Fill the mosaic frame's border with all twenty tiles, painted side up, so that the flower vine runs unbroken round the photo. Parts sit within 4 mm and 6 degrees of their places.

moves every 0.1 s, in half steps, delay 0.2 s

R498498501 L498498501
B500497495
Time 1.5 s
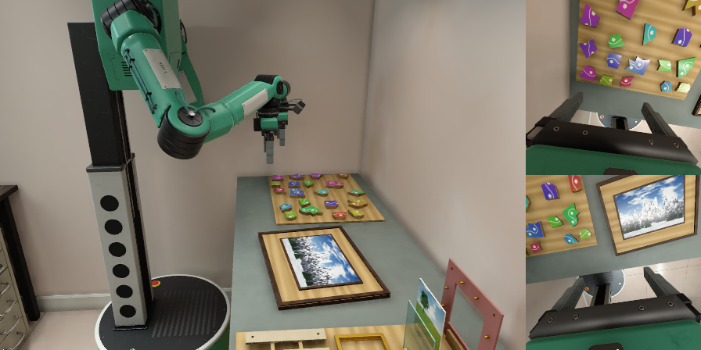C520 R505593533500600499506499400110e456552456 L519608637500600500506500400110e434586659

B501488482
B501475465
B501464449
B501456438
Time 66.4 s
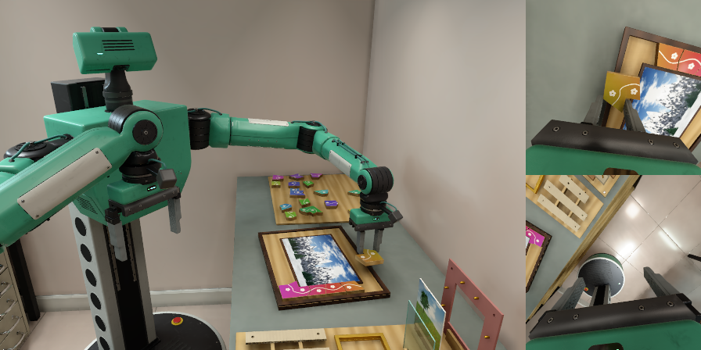C520 R449593402500600499440499420110e381577354 L574649476499600500402499482038e542586564

L490516456497504499500
L495512483
L498504494
L500498500500500500500
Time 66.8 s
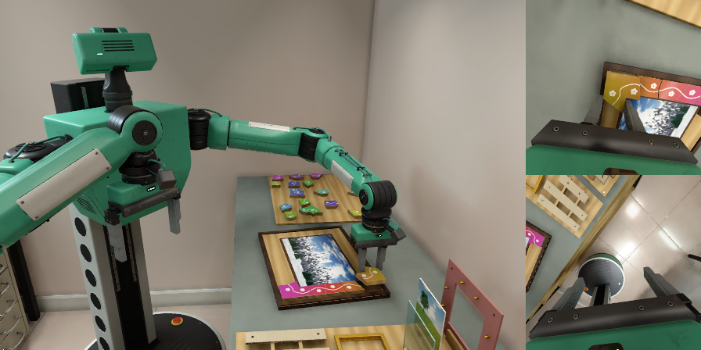C520 R449593402500600499440499420110e381577354 L572652465500600500401500486038e543589554

hold
hold
hold
hold
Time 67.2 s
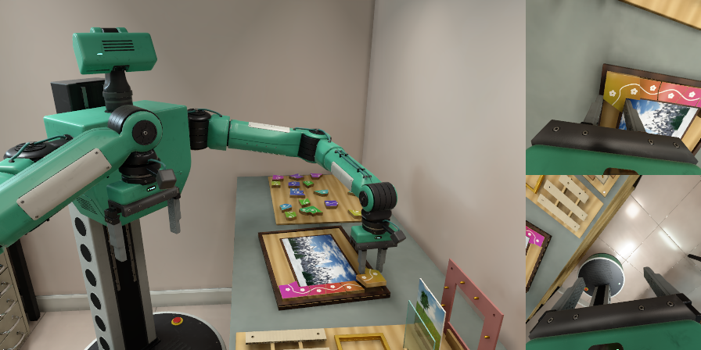C520 R449593402500600499440499420110e381577354 L572652465500600500401500486038e543589554

hold
hold
L499498503
L500498504
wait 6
L498504505
L499510507500502500500
L498512505
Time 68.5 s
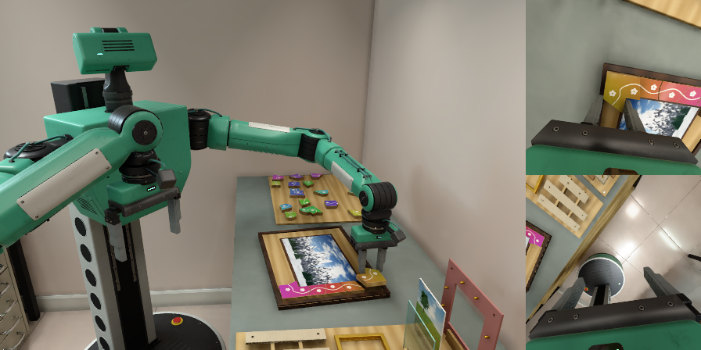C520 R449593402500600499440499420110e381577354 L572652465500600500401500486038e543589554

L496508502
L494508500
L494508500
L496512502
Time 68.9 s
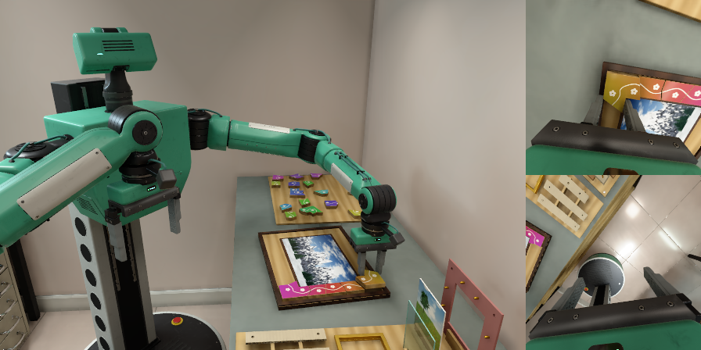C520 R449593402500600499440499420110e381577354 L572655466500600500401500487038e542590554

L496512502
L498508501
hold
hold
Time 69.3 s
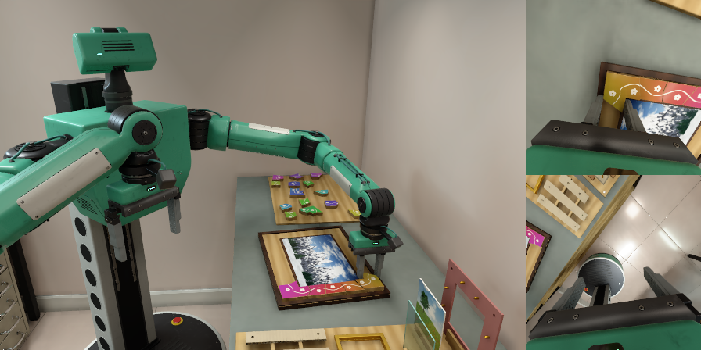C520 R449593402500600499440499420110e381577354 L571657466500600500401500486038e542591554

hold
hold
L499498503500500500513
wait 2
L498498501
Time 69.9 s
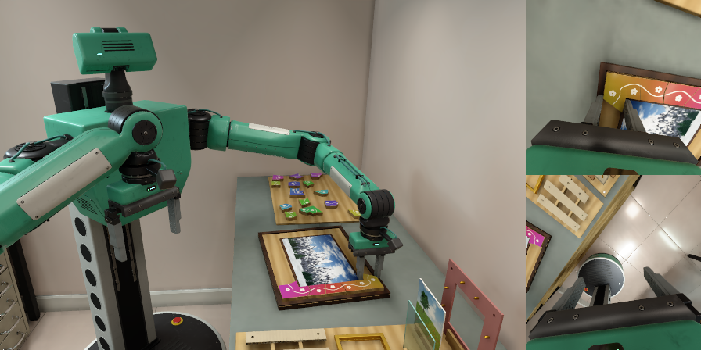C520 R449593402500600499440499420110e381577354 L571658466500600500401500486051e542591554

L498490501
L498476501
L500464504500496500500
L498460512500490500500e503478507
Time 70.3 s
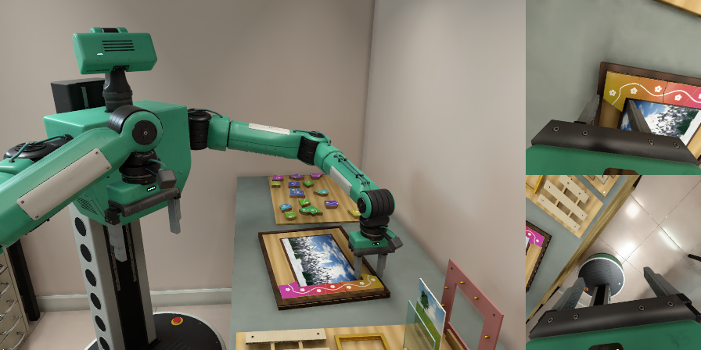C520 R449593402500600499440499420110e381577354 L571656466500600500401500486051e542590554

L502462525500478500500
L504468542500462500500
L507478558500448500500
L508484566500438500500
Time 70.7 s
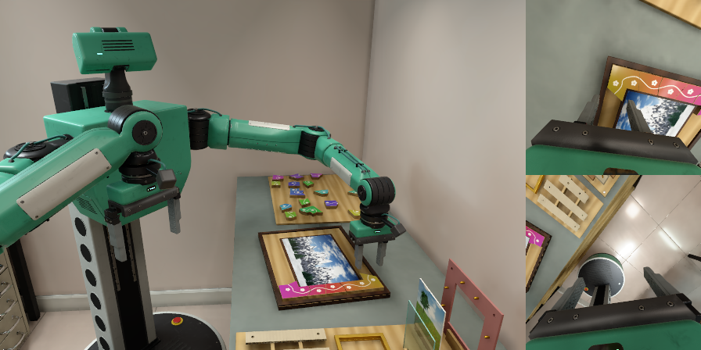C520 R449593402500600499440499420110e381577354 L572649471500600500404500471051e543587559

L510490572500434500500
L509496574500432500500
L509498574500430500500e490494558
L509498572500430500500
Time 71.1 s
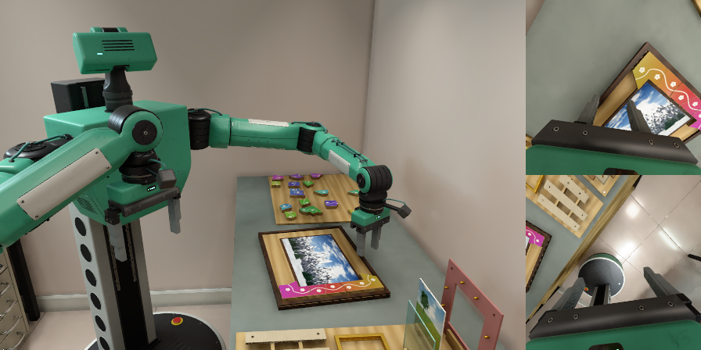C520 R449593402500600499440499420110e381577354 L574647485500600500427500431051e541586573

L510498572500432500500
L509500572500432500500
L509498572500430500500
L509496572500430500500
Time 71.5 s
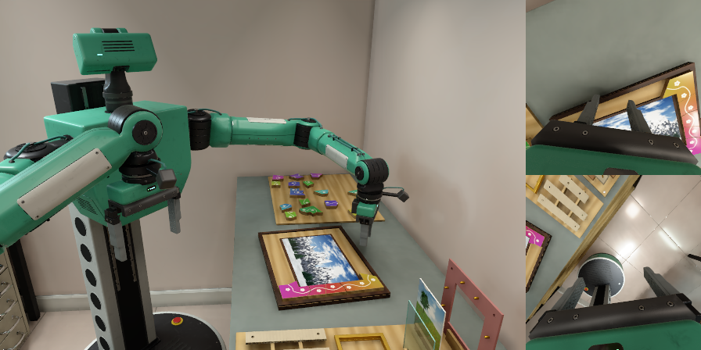C520 R449593402500600499440499420110e381577354 L577647500500600500469500405051e538585585

L509498574500432500500e483492546
L509498572500432500500e482490544
L509498572500430500500e478494546
L509498572500430500500e477496544
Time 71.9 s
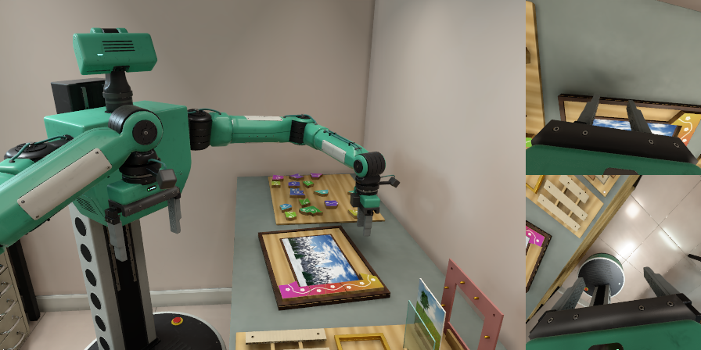C520 R449593402500600499440499420110e381578354 L579647515500600499519499402051e534584597

L509498574500432500500e478490542
L509498572500432500500
L509498572500432500500
L509498572502432499500
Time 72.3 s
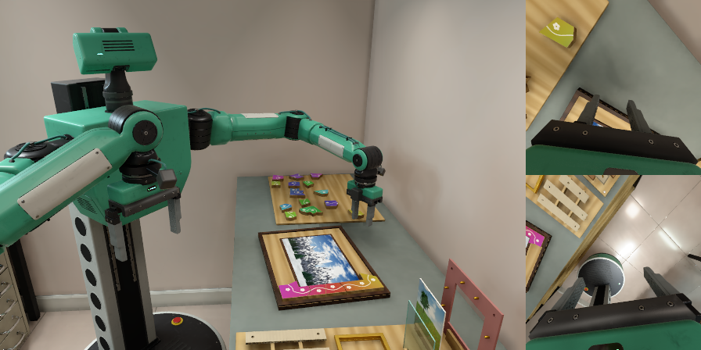C520 R449593402500600499440499420110e381578354 L581647530500600499563499423051e528582607

L509498572503430501500
L509498572500430500500
L509500572500432500500
L509504572500432500500
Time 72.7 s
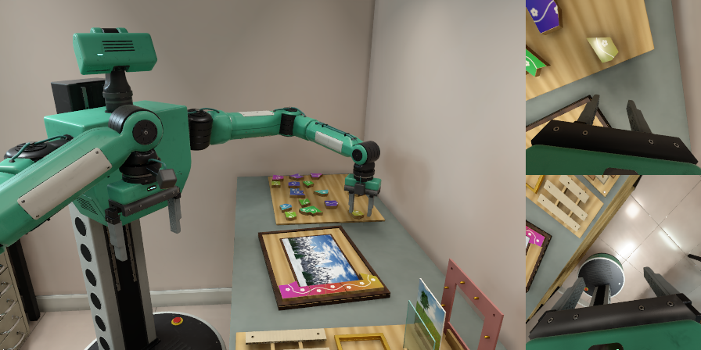C520 R449593402500600499440499420110e381578354 L584647545500600500593500463051e523581615

L509508568500434500500
L508514562500442500500
L505520548502454499500
L502524532502470499500
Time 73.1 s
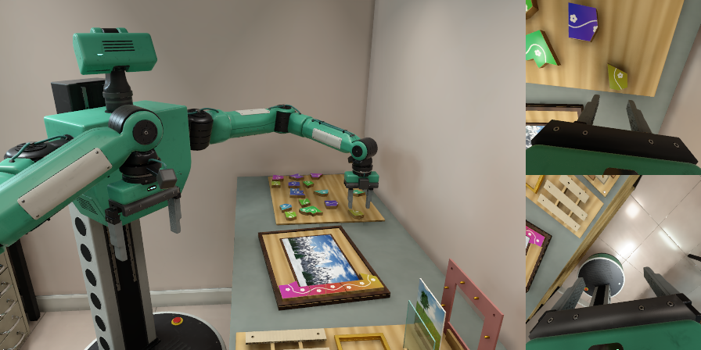C520 R449593402500600499440499420110e381578354 L586649559499600499600501508051e517580621

L501520517500484500500
L499510507500494500500
hold
hold
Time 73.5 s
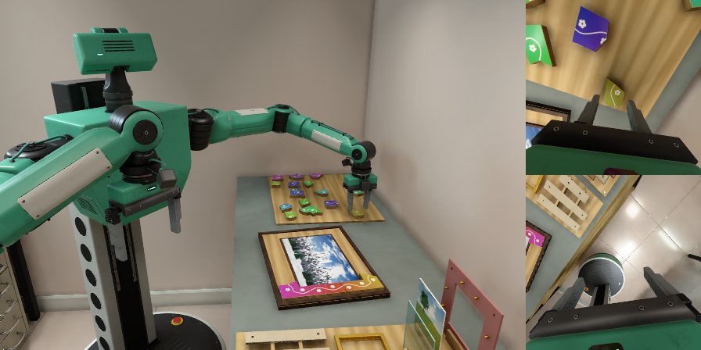C520 R449593402500600499440499420110e381578354 L587654564499600500597501523051e516580623

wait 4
L497496497
hold
hold
hold
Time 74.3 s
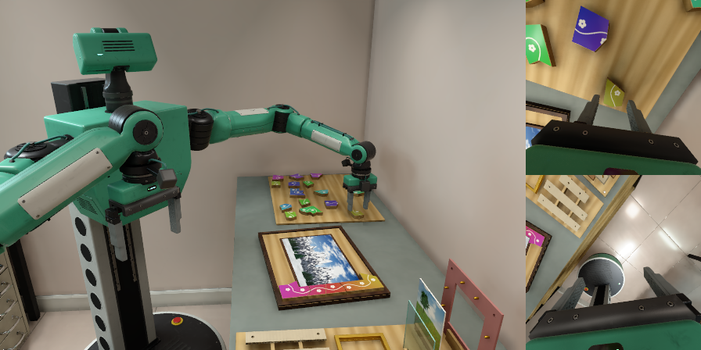C520 R449593402500600499440499420110e381578354 L587653563499600500597501523051e516580622

L497508499
L499520498499498498500
L499526498
L498522501
L498512501
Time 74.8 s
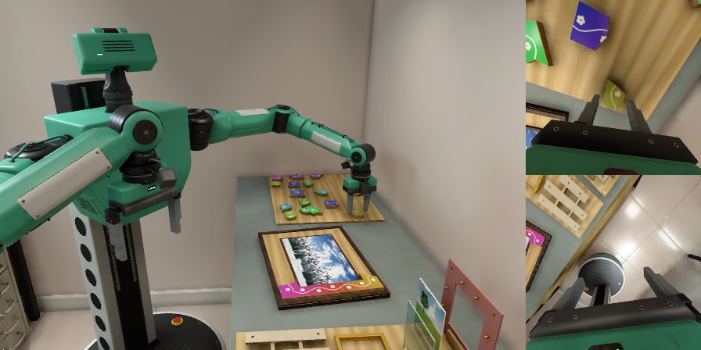C520 R449593402500600499440499420110e381578354 L587657563500600500597500524051e517581622

hold
hold
L497496499500500500477
hold
hold
